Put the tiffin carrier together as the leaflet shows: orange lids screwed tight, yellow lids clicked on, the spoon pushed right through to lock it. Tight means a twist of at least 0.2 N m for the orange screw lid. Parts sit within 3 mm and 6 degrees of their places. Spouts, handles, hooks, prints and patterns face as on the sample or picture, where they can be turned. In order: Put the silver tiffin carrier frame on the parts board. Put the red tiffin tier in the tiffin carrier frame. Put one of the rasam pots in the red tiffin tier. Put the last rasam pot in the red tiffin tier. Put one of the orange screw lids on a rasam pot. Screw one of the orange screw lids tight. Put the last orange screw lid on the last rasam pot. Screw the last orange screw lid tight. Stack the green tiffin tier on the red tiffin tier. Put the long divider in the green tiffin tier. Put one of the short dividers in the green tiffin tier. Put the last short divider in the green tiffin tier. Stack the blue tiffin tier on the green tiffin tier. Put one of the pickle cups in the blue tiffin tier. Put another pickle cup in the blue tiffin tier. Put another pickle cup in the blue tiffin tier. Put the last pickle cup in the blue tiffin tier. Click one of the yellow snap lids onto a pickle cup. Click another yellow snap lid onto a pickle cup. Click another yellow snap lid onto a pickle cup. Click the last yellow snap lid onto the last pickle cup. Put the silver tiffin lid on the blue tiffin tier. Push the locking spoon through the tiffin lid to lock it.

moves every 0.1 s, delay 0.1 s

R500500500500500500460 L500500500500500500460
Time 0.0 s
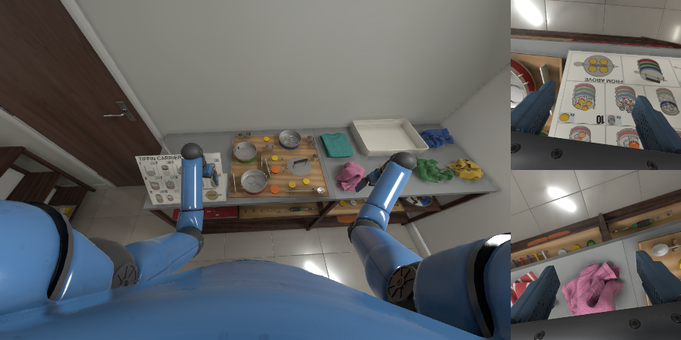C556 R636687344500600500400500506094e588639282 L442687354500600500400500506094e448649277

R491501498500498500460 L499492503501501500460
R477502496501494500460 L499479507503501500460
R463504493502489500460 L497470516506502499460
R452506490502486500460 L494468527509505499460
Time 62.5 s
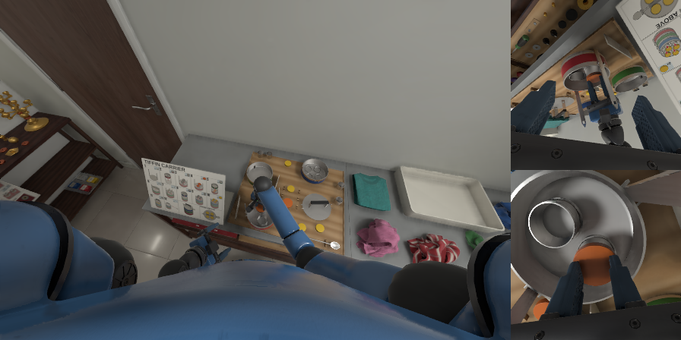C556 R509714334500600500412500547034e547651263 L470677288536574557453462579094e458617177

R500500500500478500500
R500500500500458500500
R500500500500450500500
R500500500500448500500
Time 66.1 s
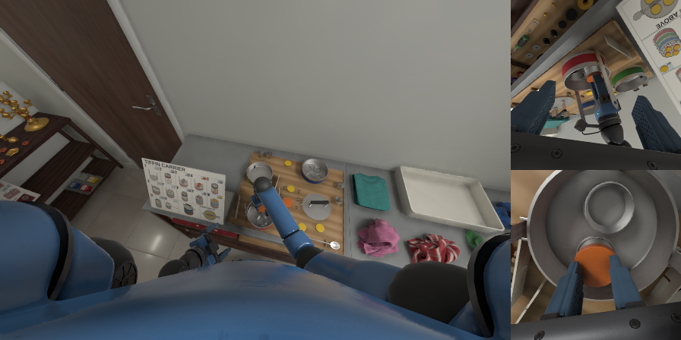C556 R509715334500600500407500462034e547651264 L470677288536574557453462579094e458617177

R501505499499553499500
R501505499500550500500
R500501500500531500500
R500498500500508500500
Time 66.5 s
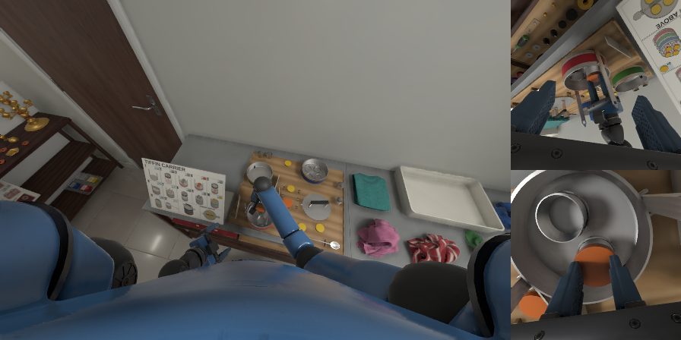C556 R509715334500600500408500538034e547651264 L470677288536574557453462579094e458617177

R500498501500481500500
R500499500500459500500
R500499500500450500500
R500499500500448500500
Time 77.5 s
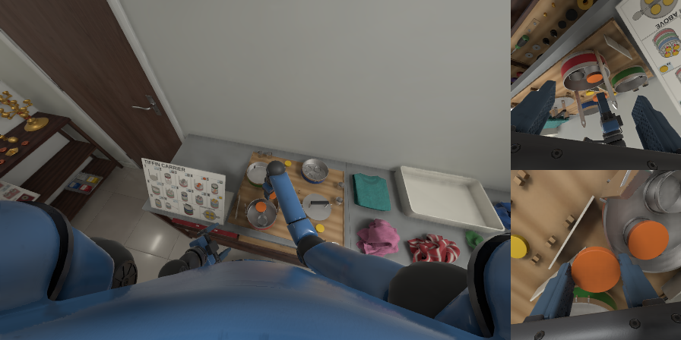C556 R520706346500600500422500438055e547649271 L470677288536574557453462579094e458617176

R485501452501507501500
R494502448500506501500
R498505452499504500500
R499511466499502500500
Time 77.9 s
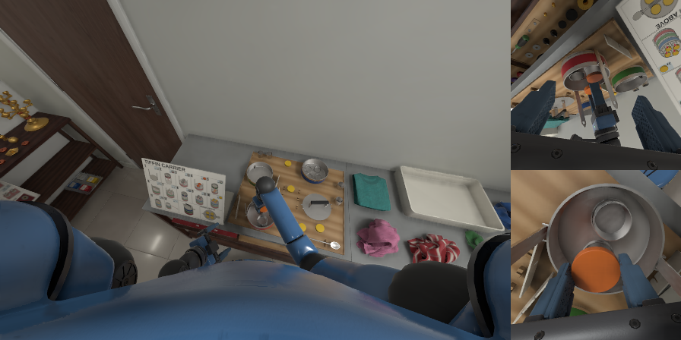C556 R512707327500600501415501448055e550652257 L470677288536574557453462579094e458617177

R499515481
R499510492499501500500
R500503499
hold
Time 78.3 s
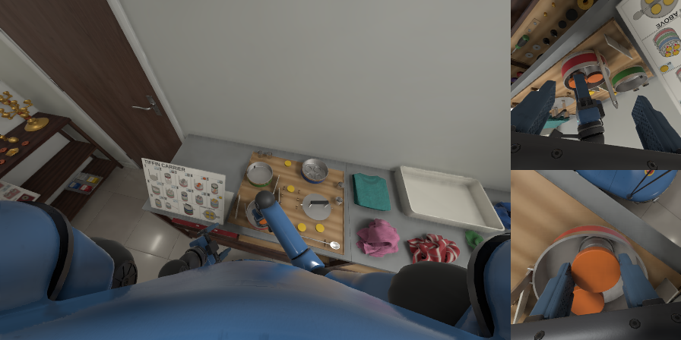C556 R511712317500600500413500450055e553653249 L470677288536574557453462579094e458617177

hold
R500500499505500503500
R500501499509500505500
R501502499509500505500
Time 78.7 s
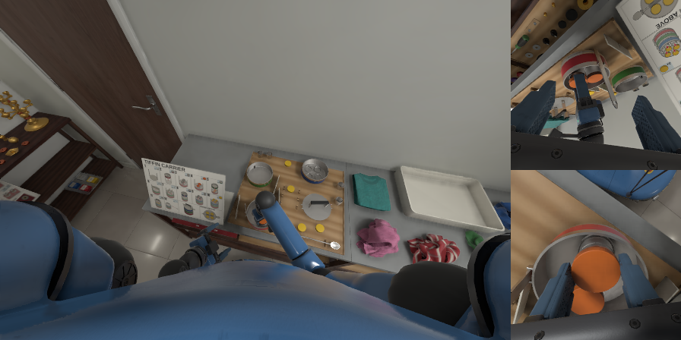C556 R511712317499600503413500450055e555654247 L470677288536574557453462579094e458617177

R501502499508500504500
R500504499505500503500
R500506500
R499505502
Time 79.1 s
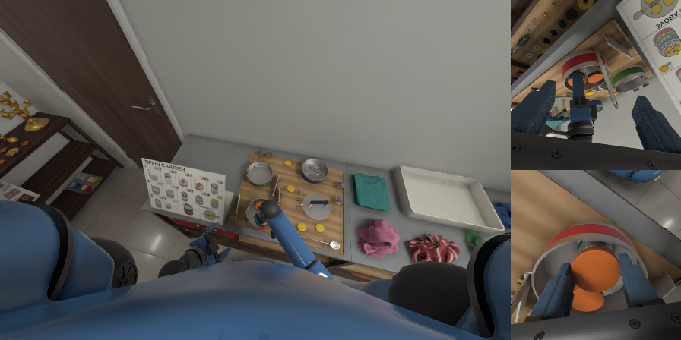C556 R511713316492599514413500450055e559654241 L470677288536574557453462579094e458617177

R498503503
R499502502497500498500
R500502501494500496500
R500501501492500495500
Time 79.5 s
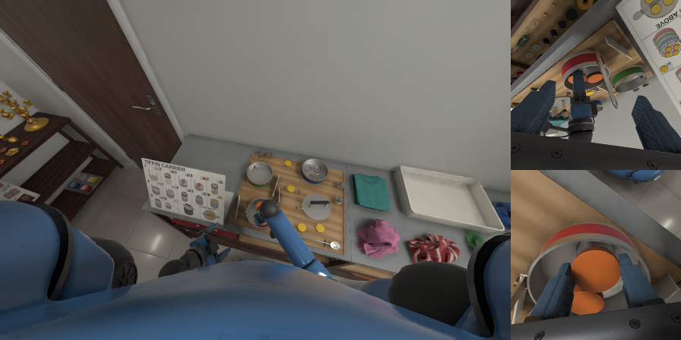C556 R511715317493599512413500450055e558654242 L470677288536574557453462579094e458617177

R500502500491500495500
R500503499494500497500
R500503499497500499500
hold
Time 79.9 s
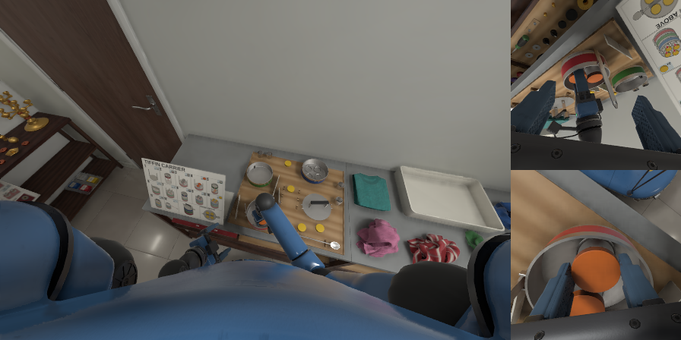C556 R511716317500600501413500450055e554653249 L470677288536574557453462579094e458617177

hold
hold
R500501500
R500501500500503500500
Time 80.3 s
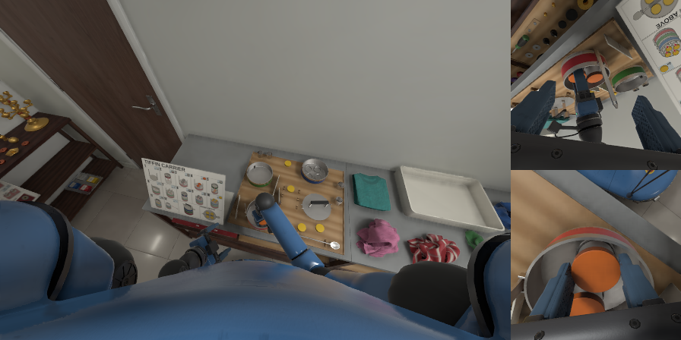C556 R511717317500600500413500450055e553653249 L470677288536574557453462579094e458617177

R500501500500519500500
R500501500500537500500
R500501500500544500500
R500501500500542500500
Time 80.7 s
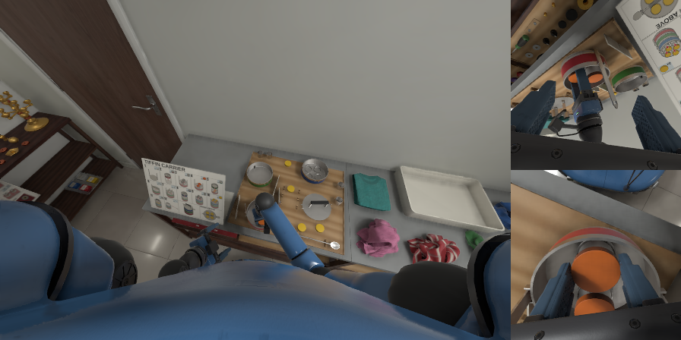C556 R511717317500600500403500477055e553653249 L470677288536574557453462579094e458617177

R500501500500526500500
R500501500500509500500
hold
hold
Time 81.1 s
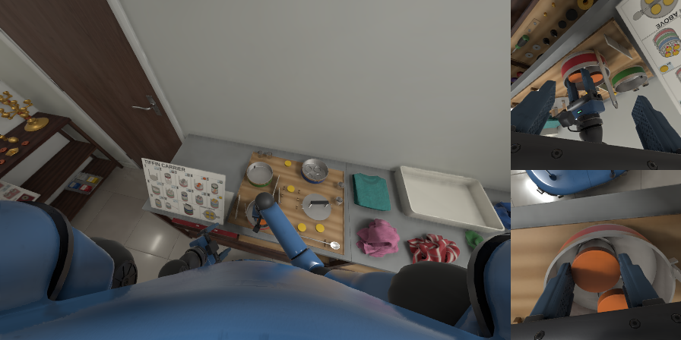C556 R511717317500600500401500517055e553653249 L470677288536574557453462579094e458617177

R500501500500500500510
R500500500500500500509
hold
hold
hold
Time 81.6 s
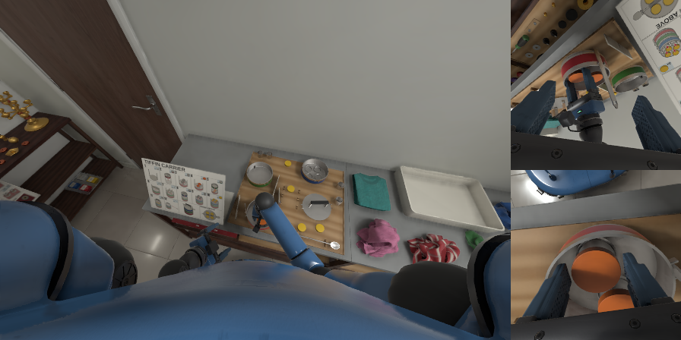C556 R511717317500600500402500517065e553653249 L470677288536574557453462579094e458617177

hold
hold
R500493500
R500487500500497500470
R500491500500478500500
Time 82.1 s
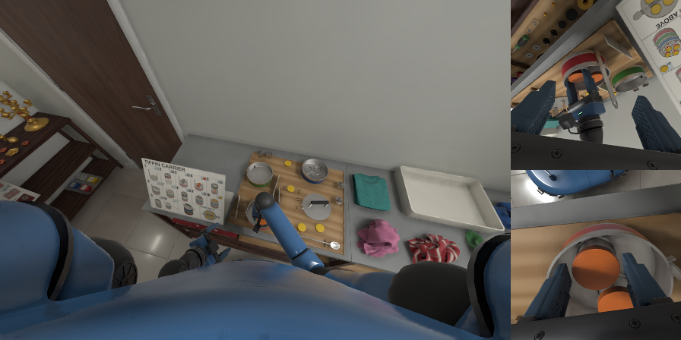C556 R511715317500600500401500517057e553653249 L470677288536574557453462579094e458617177

R500498500500458500500
R501500500500450500500
R501500500500448500500
R500500500500448500500
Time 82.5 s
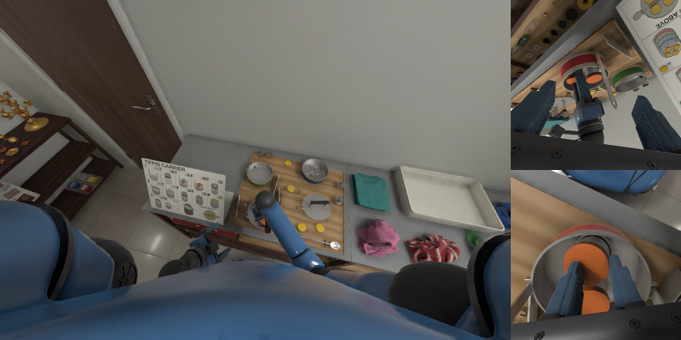C556 R511713317500600500410500456034e554653249 L470677288536574557453462579094e458617177

R500500500500448500500
R500500500500448500500
R500500500500448500500
R500500500500448500500
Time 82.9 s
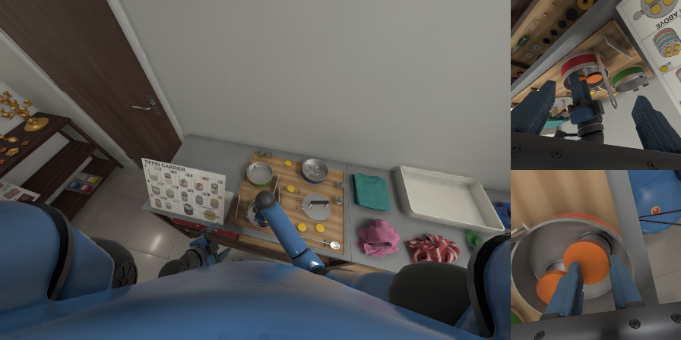C556 R511713317500600500460500408034e553653249 L470677288536574557453462579094e458617177

R500500501500452500500
R500500501500470500500
hold
hold
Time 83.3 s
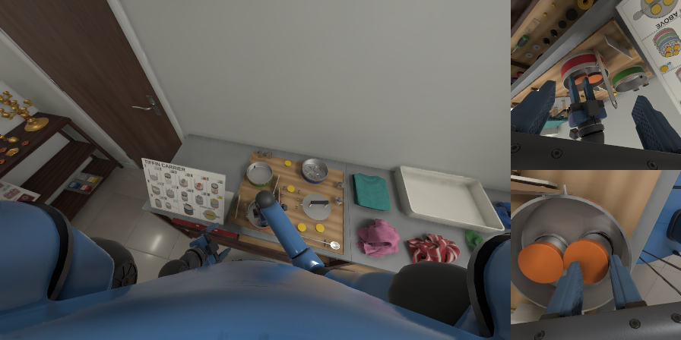C556 R511713317500600499526499403034e553653250 L470677288536574557453462579094e458617177

R500501501501500500500
hold
hold
R501505500
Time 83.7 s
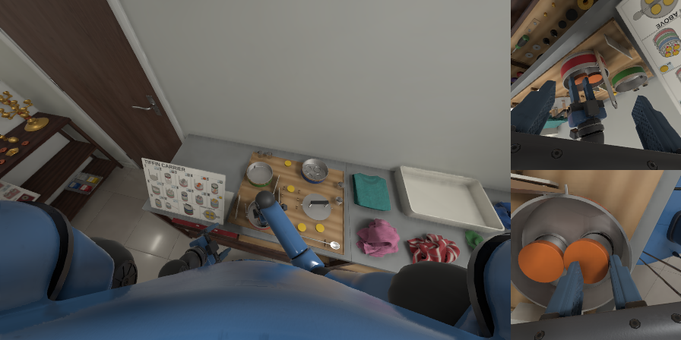C556 R511713317500600500526500403034e553653249 L470677288536574557453462579094e458617177

R501509499500504500500
R501509500499525499500
R502508501499547499500
R503507501499556499500
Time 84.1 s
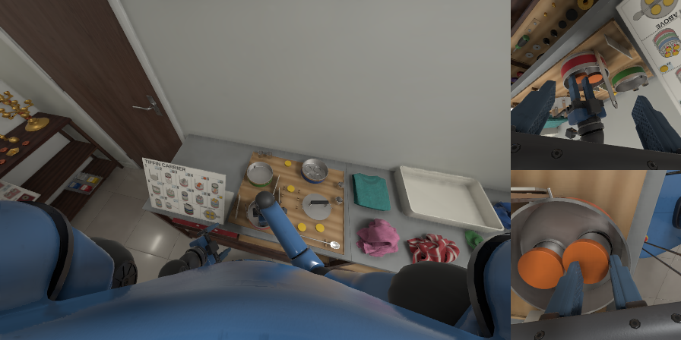C556 R511714318499600500501500400035e554654250 L470677288536574557453462579094e458617178

R504507500499558499500
R504507499499558499500
R504507497499558499500
R504507496498559499500
